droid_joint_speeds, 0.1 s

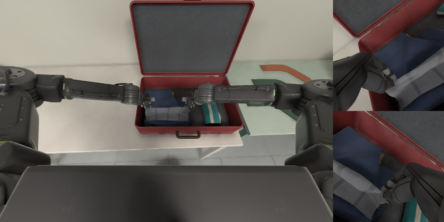R joints 77 46 -106 116 42 -58 90, 462 -112 902, -18 17 -97, 98 1 -18, 0, tips 13 33 104, 18 42 105, 4 39 104, -11 38 102, -23 40 92. L joints 84 41 -115 116 42 -56 98, 460 96 901, -18 -18 -97, -98 -1 18, 0, tips 13 -34 104, 19 -42 105, 3 -40 105, -10 -38 102, -23 -40 91. Torso joints 792. Base. Head 0 60. Camera 121 0 1445, 50 0 -87, 0 -100 0

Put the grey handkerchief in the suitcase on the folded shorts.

[0.02, -0.16, -0.02, -0.37, 0.45, 0.10, -0.34, 1.00, 0.000, 0.000, 0.000, 0.000, 0.000, 0.000, 0.000, 0.000, 0.000, 0.000, 0.000, 0.000, 0.000, 0.000, 0.000, -0.03, -0.11, 0.01, -0.34, 0.43, 0.15, -0.25, 1.00, 0.000, 0.000, 0.000, 0.000, 0.000, 0.000, 0.000, 0.000, 0.000, 0.000, 0.000, 0.000, 0.000, 0.000, 0.000, 0.000, 0.000, 0.000, 0.00, 0.00, 0.00]
